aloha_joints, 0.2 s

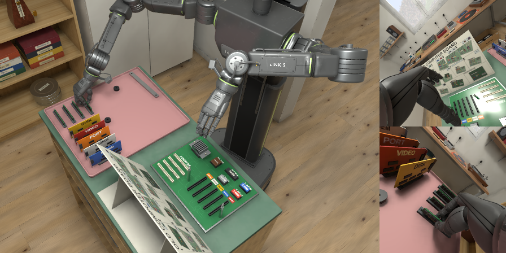R joints 87 74 -113 89 57 -35 53, 540 -469 31, 0 0 -100, 97 -26 0, 4, tips 13 29 104, 20 45 106, 5 46 105, -8 34 52, -18 33 47. L joints 136 37 -118 111 89 -67 73, 516 111 330, 0 0 -100, -100 0 0, 81, tips 13 10 103, 18 -89 104, 3 -90 105, -11 -90 102, -24 -88 86. Torso joints 757. Base. Camera 1150 473 1202, -52 -35 -78, -61 79 4
[2.378, 0.637, -2.054, 1.941, 1.554, -1.164, 1.275, 1.00, 0.013, 0.010, 0.103, 0.018, -0.089, 0.104, 0.003, -0.090, 0.105, -0.011, -0.090, 0.102, -0.024, -0.088, 0.086, 1.513, 1.287, -1.976, 1.556, 0.987, -0.611, 0.929, 0.05, 0.013, 0.029, 0.104, 0.020, 0.045, 0.106, 0.005, 0.046, 0.105, -0.008, 0.034, 0.052, -0.018, 0.033, 0.047, 0.757, 0.000, 0.000, 0.000]

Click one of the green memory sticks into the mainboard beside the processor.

[2.378, 0.638, -2.054, 1.942, 1.554, -1.164, 1.276, 1.00, 0.013, 0.010, 0.103, 0.018, -0.089, 0.104, 0.003, -0.090, 0.105, -0.011, -0.090, 0.102, -0.024, -0.088, 0.086, 1.550, 1.312, -1.955, 1.610, 0.998, -0.673, 0.914, 0.00, 0.013, 0.035, 0.103, 0.019, 0.042, 0.105, 0.005, 0.045, 0.104, -0.008, 0.035, 0.051, -0.018, 0.034, 0.046, 0.757, 0.000, 0.000, 0.000]
